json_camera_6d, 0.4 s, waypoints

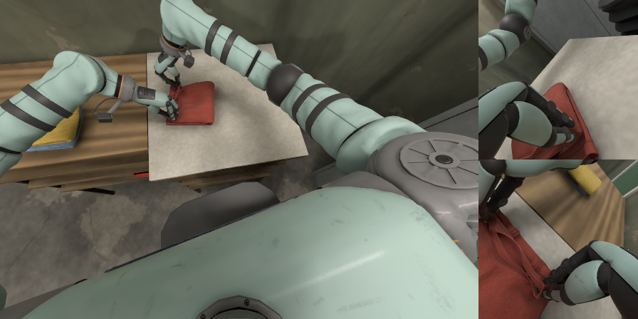R -210 -249 529, 11 28 95, -99 13 7, 0, tips 13 32 106, 20 42 105, 3 42 105. L -204 -135 493, 16 28 95, -98 15 12, 0, tips 12 -29 106, 21 -38 104, 6 -41 107. Base. Head -20 63. Camera 477, 6 -30 -95
{"right": {"position": [-0.210, -0.249, 0.529], "rotation": [0.108, 0.951, -0.290, -0.988, 0.135, 0.072], "gripper": 0.000, "thumb": [0.013, 0.032, 0.106], "index": [0.020, 0.042, 0.105], "middle": [0.003, 0.042, 0.105]}, "left": {"position": [-0.204, -0.135, 0.493], "rotation": [0.106, 0.948, -0.299, -0.982, 0.147, 0.121], "gripper": 0.000, "thumb": [0.012, -0.029, 0.106], "index": [0.021, -0.038, 0.104], "middle": [0.006, -0.041, 0.107]}, "base": [0.000, 0.000, 0.000], "head": [-0.353, 1.099]}

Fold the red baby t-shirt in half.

{"right": {"position": [-0.210, -0.248, 0.535], "rotation": [0.108, 0.951, -0.289, -0.994, 0.101, -0.037], "gripper": 0.000, "thumb": [0.015, 0.056, 0.095], "index": [0.016, 0.028, 0.099], "middle": [0.004, 0.034, 0.101]}, "left": {"position": [-0.206, -0.133, 0.499], "rotation": [0.100, 0.950, -0.295, -0.994, 0.107, 0.006], "gripper": 0.000, "thumb": [0.015, -0.055, 0.096], "index": [0.016, -0.030, 0.100], "middle": [0.004, -0.032, 0.102]}, "base": [0.000, 0.000, 0.000], "head": [-0.353, 1.099]}
